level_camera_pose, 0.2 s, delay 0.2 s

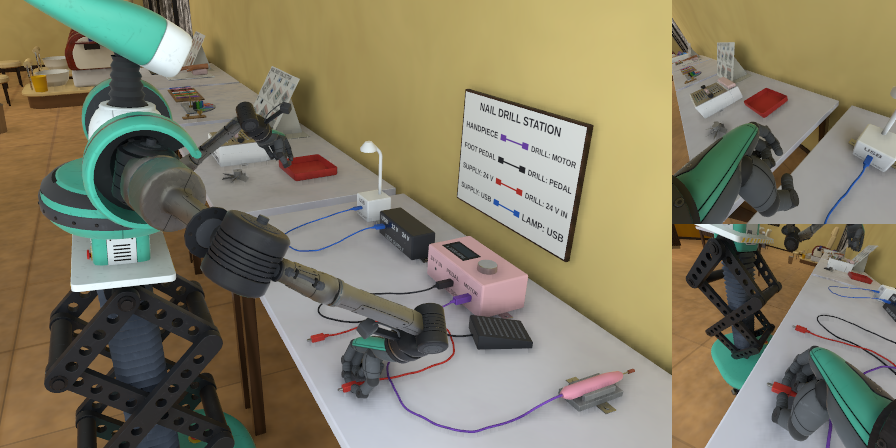R 16 687 798, -38 91 -16, -38 0 92, 3, tips 17 32 106, 19 57 108, 6 43 74, -10 40 66, -22 39 59. L -139 513 1569, 42 91 -1, -5 2 -100, 16, tips 17 -25 106, 17 -69 107, 6 -43 74, -10 -40 66, -22 -39 60. Base. Camera 686, -1 41 91, 100 1 0
R504672450462591484462500592003t500500500i500500500m500500500r500500500l500500500 L465628642542591499495502400016t500500500i500500500m500500500r500500500l500500500 B500500500

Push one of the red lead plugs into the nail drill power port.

R504667450462591484463500593000t503519490i504483489m500500495r500500495l502500496 L465628642542591499495502400017t499501501
